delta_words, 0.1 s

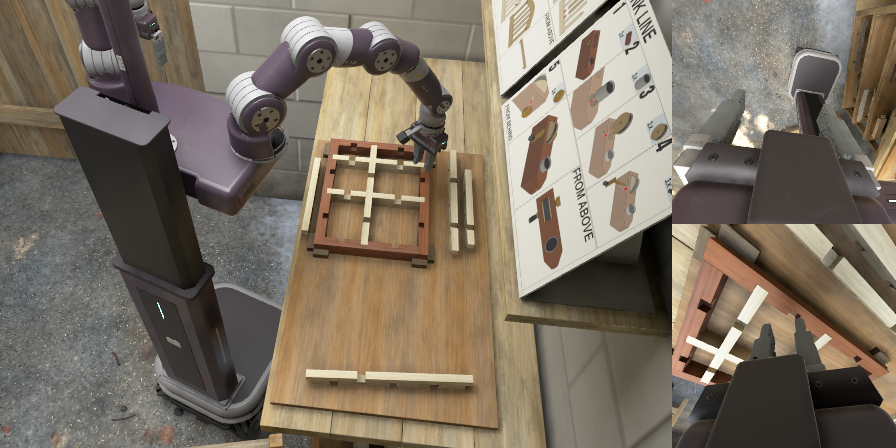R 264 1194 1175, -1 100 0, 66 1 -76, 28. L -494 1001 1378, 0 100 1, 90 1 -44, 94. Base. Camera 1302, 2 78 62, 100 -2 0

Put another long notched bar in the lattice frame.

R right 45 down 6 near 27 ccw 22 L right 0 B500500500
